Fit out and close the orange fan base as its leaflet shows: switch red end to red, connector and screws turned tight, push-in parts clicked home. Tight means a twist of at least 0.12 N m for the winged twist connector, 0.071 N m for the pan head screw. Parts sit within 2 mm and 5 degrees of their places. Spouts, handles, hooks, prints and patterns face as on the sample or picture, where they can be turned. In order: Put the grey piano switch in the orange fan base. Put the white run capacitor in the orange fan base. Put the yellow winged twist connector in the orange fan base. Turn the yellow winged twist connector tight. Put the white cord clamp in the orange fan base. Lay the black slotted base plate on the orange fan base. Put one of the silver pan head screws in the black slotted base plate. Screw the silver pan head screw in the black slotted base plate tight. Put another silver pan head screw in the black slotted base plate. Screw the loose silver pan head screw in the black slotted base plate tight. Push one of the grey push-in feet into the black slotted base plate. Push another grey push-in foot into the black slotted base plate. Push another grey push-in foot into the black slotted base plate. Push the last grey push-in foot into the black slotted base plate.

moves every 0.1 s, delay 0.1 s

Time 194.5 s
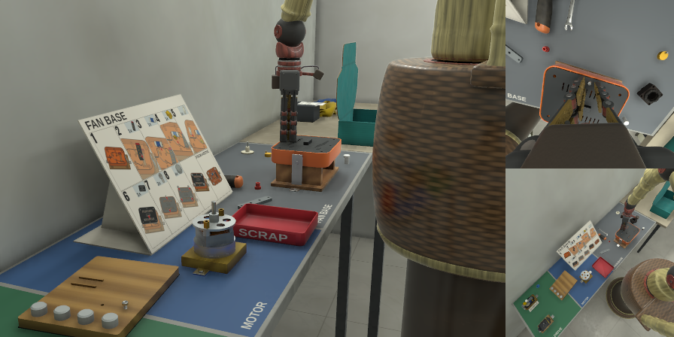C516 R524572599500600499501501600020e554413553

R493468485501496500500
R486472472500494500500
R477482461500491500500
R473491454500489500500
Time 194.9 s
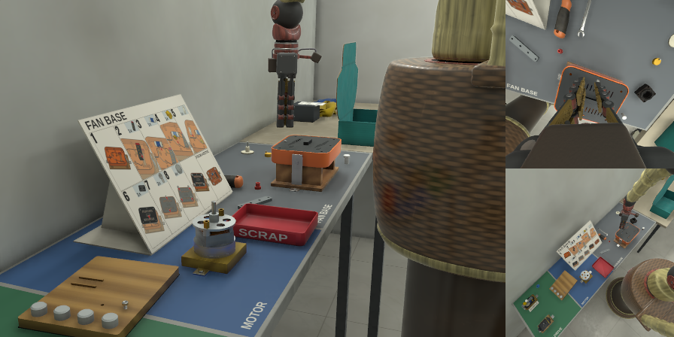C516 R519561589500600500492500600020e553403544

R472498450499489500500
R472498451499490500500
R473498451499491500500
R473498450499491501500
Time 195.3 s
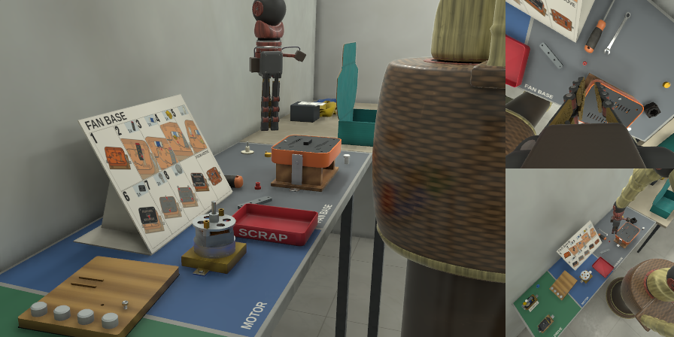C516 R507561568501600500477500597020e545400532

R472498450499491501500
R472498450500490501500
R472499451500490501500
R473499451499491500500
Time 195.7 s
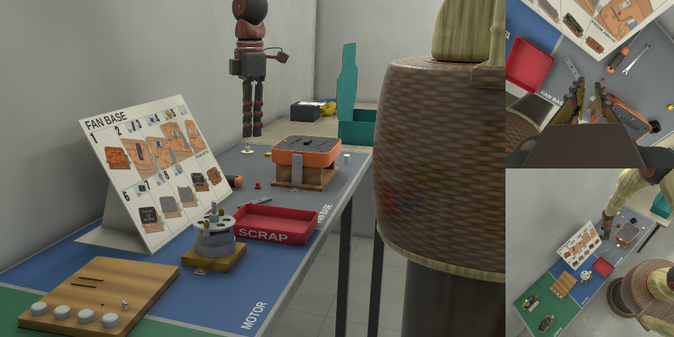C516 R496561547500600501464499593020e538399520

R472498451499491500500
R472498451499490501500
R473499451499490501500
R473499452499491501500
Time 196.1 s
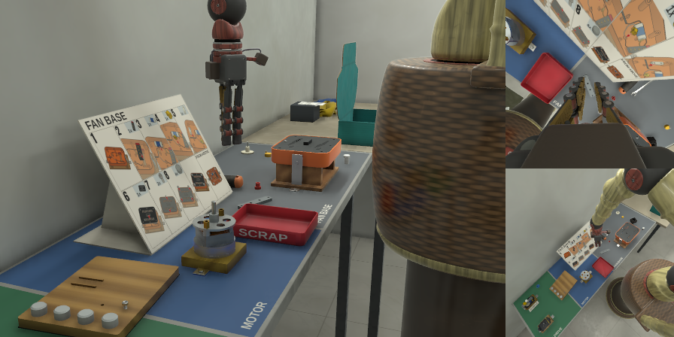C516 R484561526501600501451500587020e531399507

R473498452499491501500
R473498452499490501500
R474498451499489501500
R475498450499489500500
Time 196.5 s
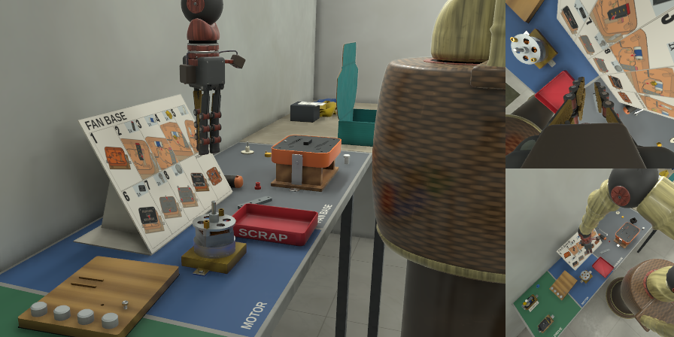C516 R473561505500600501439500579020e525400495

R476498450499489500500
R477498449499489501500
R478498449499489501500
R480498448499490501500
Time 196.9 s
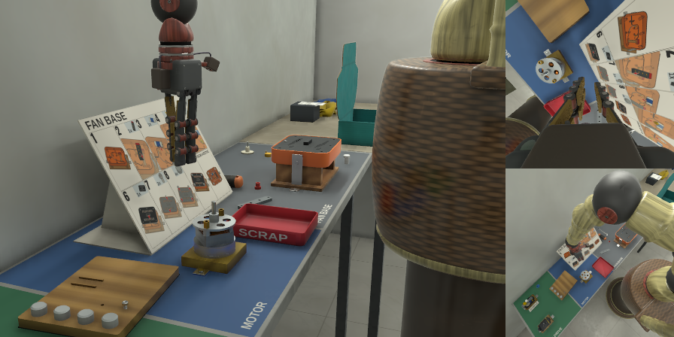C516 R464561484500600501427500568020e521403482

R483498448498491500500
R485498447498492500500
R487498446499492501500
R490498445499492501500
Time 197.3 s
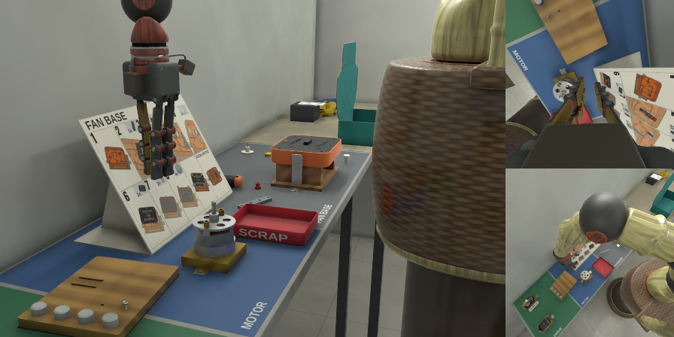C516 R457561461500600500419500559020e519406469

R494498445499491500500
R497498445499491500500
R498503445499490501500
R498508447499490501500
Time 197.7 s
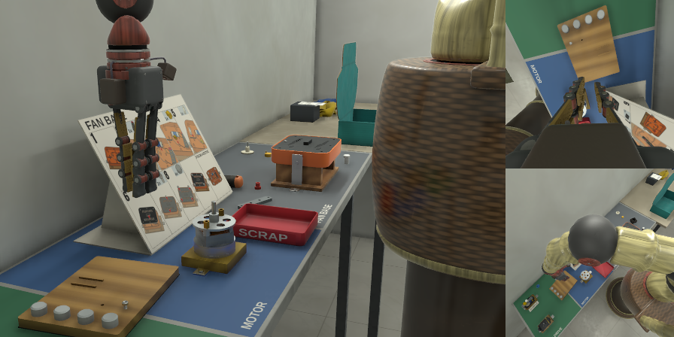C516 R455561437500600500412500547020e518409456

R499517454499490500500
R499525462499491500500
R500533471499491500500
R500536478499492501500
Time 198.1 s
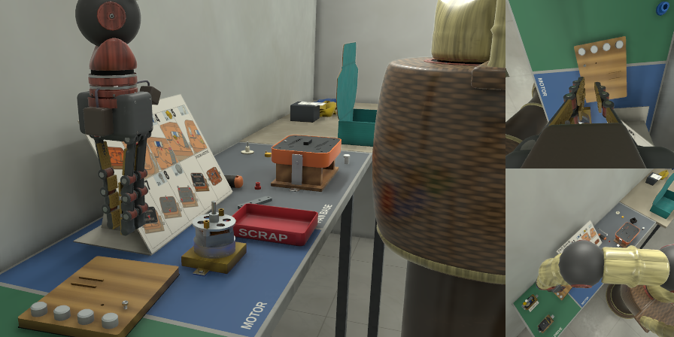C516 R454572420501600500406501534020e515419445

R500535483499493501500
R500532487499494501500
R501523491499495501500
R502513495
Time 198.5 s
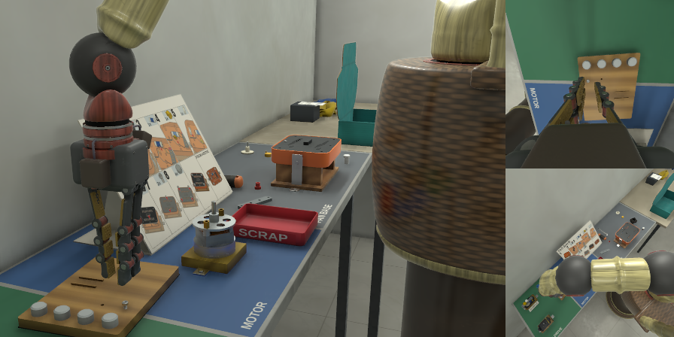C516 R454586414501600500403501526021e511431440

R501504498500499501500
hold
hold
hold
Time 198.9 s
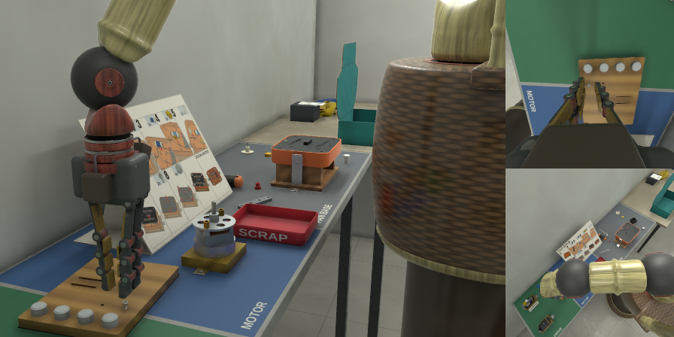C516 R454587413500600500403500525021e511432439

hold
Re493504499
R501498502
R501498502
hold
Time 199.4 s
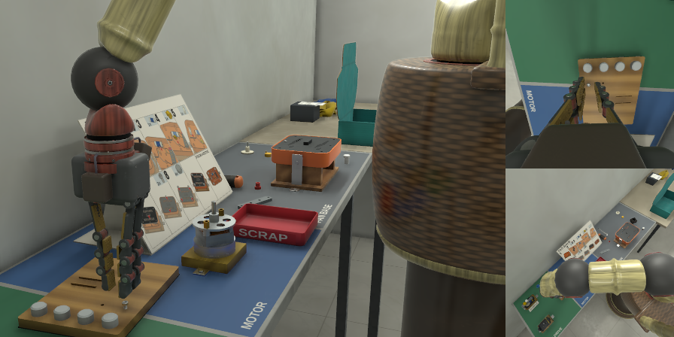C516 R454587414500600500403500525020e511432439

hold
R503502500
R504506500
R504511500
R503512500
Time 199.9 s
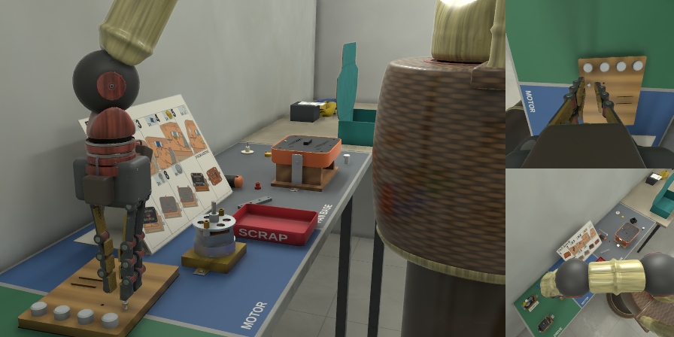C516 R455590414500600500403500525020e510434439

R503511500
R502507500499500500500
R502503501
hold
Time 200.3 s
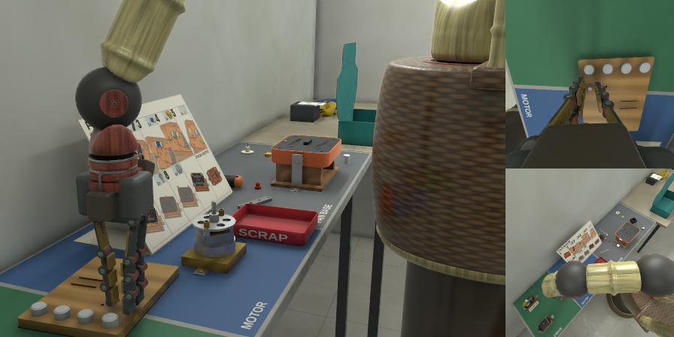C516 R455594413500600499403501525021e509437439

hold
R501498500
R501498500500500500480
hold
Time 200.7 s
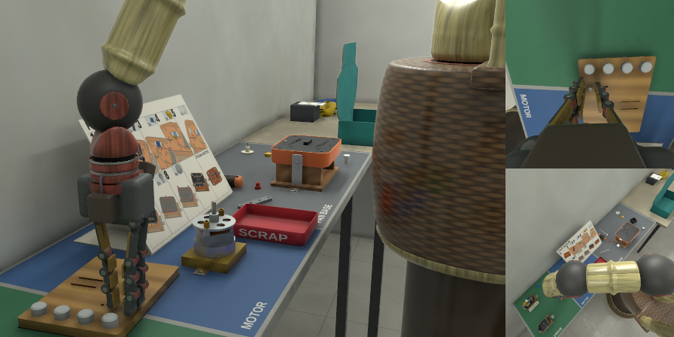C516 R455595414500600499403501525021e509437439

R501498500
hold
hold
hold
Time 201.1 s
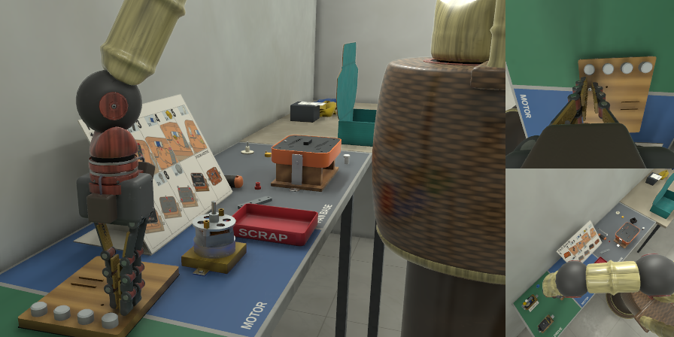C516 R455595414500600499403501525008e509437439

hold
hold
hold
R502493501
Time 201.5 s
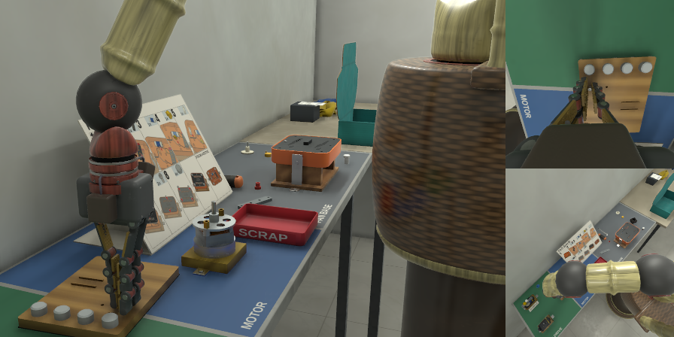C516 R455595414500600499403501525007e509437439

R502486501
R501476503500499500500
R501467507
R501456513500499500500
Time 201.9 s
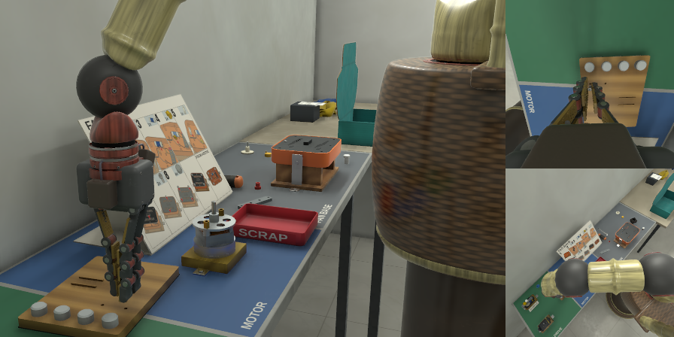C516 R455586415500600499403500524007e511430440

R502451520501498500500
R502451528501497499500
R503456535500497499500
R503467544500497499500
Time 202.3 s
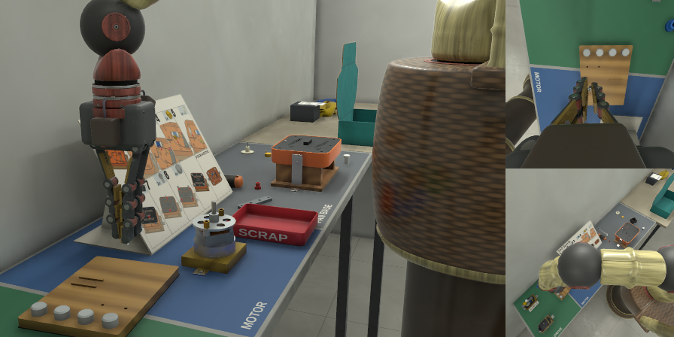C516 R455567426500600499402500521007e516414449

R503478552501497500500
R503489556501497500500
R503495557
R505499557501498499500
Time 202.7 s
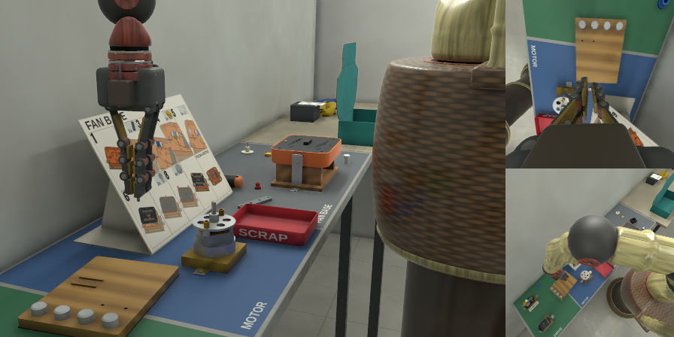C516 R456561448500600499401500517007e518407462

R508499557501497500500
R512499556501497500500
R517499555501498500500
R522498553501498500500
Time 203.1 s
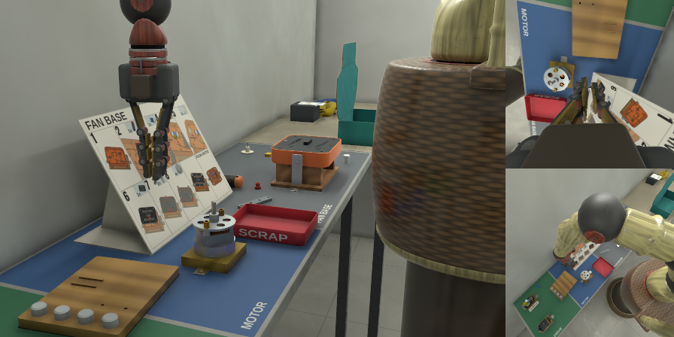C516 R459562472500600499401501513007e519405476

R526499552501498500500
R528498550501498500500
R531499548501497500500
R533499547501497500500
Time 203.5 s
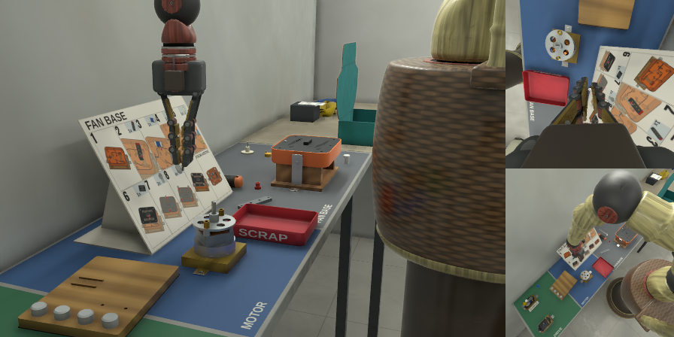C516 R469562491500600499401500510007e522402485

R535499546501497500500
R537499545501497499500
R538498544501497500500
R540499543501497499500
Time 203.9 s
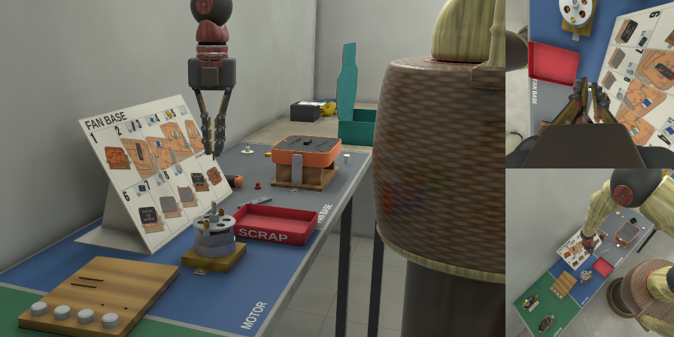C516 R484562512500600499400500505007e530398500

R540499542
R540499542501498499500
R541499542501497500500
R541499541501497500500
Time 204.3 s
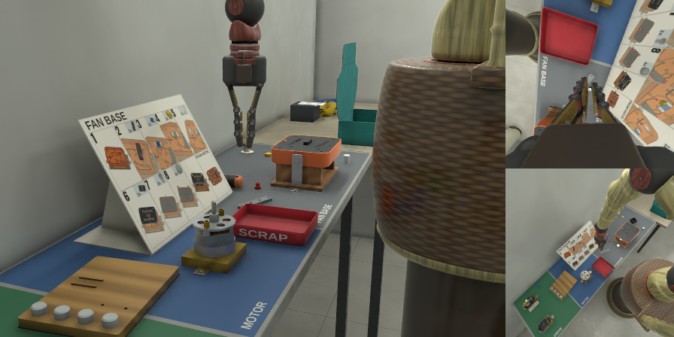C516 R501562530500600499400500501007e538396512

R541498541501497499500
R541499542
R541499542501498499500
R540499542501497500500
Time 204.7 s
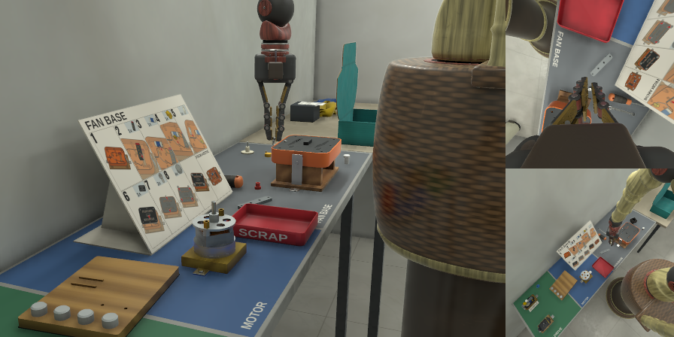C516 R517562548500600499400500498007e548395524

R540499542501497500500
R541499542501498499500
R541499542501498499500
R540498542501497499500
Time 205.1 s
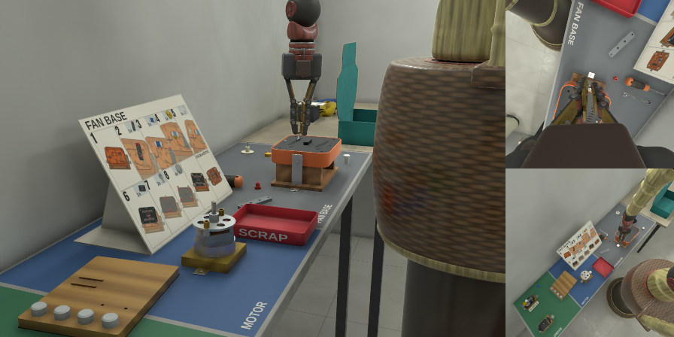C516 R533562566500600498400500494007e558395535

R540499541501497499500
R540499540501497499500
R537501537501497499500
R527509527
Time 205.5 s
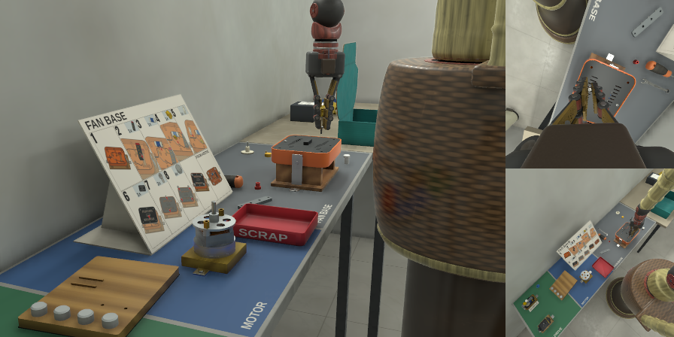C516 R549562583500600498401500490007e569397544

R516517515
R506518506
R501513501
R500506498
